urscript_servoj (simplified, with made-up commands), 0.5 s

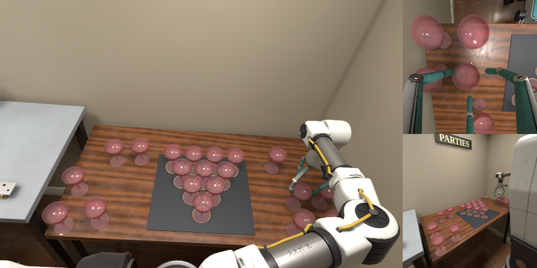R joints 103 75 -112 76 96 -80 -59, 513 -665 902, 0 1 -100, 50 86 1, 88, tips 0 -50 199, 44 25 199, -44 25 199. Torso joints 356. Base. Camera -76 -215 1733, 71 -4 -70, 1 -100 7
servoj([1.7990, 1.3056, -1.9526, 1.3348, 1.6680, -1.3935, -1.0319])
rq_move(127)
set_thumb([0.000, -0.050, 0.199])
set_index([0.044, 0.025, 0.199])
set_middle([-0.044, 0.025, 0.199])
set_torso([0.356])
set_base([0.000, 0.000, 0.0000])

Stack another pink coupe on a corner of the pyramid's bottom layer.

servoj([1.8158, 1.2913, -1.9815, 1.2923, 1.6782, -1.3822, -1.0622])
set_torso([0.355])
set_base([0.000, 0.000, -0.0001])
